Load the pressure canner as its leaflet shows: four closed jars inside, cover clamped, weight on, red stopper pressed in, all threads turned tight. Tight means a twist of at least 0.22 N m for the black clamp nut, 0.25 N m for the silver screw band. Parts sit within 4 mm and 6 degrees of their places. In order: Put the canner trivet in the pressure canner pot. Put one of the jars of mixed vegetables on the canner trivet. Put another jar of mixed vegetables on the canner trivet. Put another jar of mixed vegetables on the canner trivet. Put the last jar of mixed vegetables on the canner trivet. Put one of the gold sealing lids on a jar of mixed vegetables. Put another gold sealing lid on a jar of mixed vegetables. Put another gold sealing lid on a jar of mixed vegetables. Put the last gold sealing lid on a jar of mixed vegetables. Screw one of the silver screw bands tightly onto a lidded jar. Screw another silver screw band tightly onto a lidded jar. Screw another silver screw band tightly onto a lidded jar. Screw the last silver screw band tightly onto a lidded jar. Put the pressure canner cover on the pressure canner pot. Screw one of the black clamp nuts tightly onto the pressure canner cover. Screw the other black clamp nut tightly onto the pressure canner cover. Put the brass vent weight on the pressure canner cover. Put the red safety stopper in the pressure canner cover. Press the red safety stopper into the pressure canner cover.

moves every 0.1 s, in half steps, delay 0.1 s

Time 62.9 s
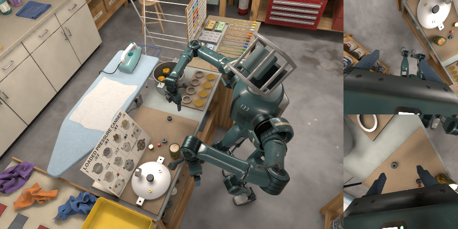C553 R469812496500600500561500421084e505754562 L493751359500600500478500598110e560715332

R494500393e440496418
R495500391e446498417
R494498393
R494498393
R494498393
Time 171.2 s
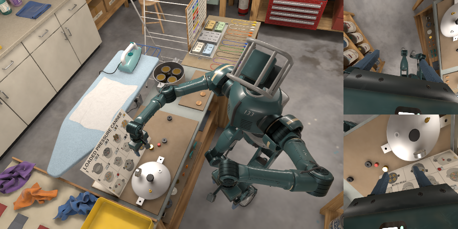C553 R424806415500600500447500415066e464763482 L525751332500600500447500585110e594715329

B505500548
B504500536
B502500521
hold
hold
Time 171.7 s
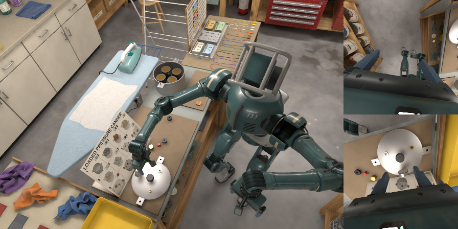C553 R429806392500600500460500408066e459763461 L540751324500600500435500576110e612715332

hold
hold
hold
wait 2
R500506500
R500520500
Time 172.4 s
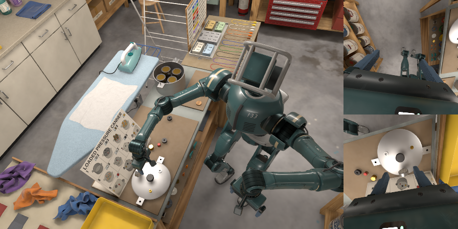C553 R429806393500600500459500409066e459763462 L540751325500600500436500576110e612715332

R500556500
R499588497
R501602498500498500500
R501592498
R500570500
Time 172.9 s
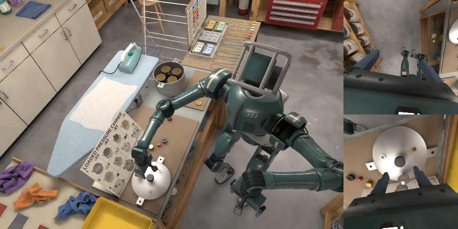C553 R429823393500600500460500408066e460771462 L540751325500600500436500576110e612715332

R500546500
R500522500
hold
hold
hold
hold
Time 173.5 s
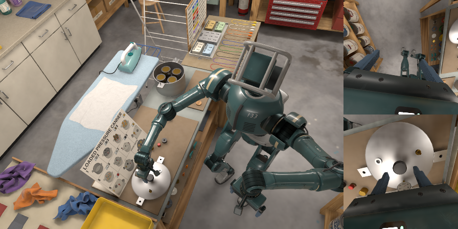C553 R429834393500600500460500408066e462775461 L540751325500600500436500576110e612715332

R499514502
R500530504500502500500
R502542504
R502544501
R500536500
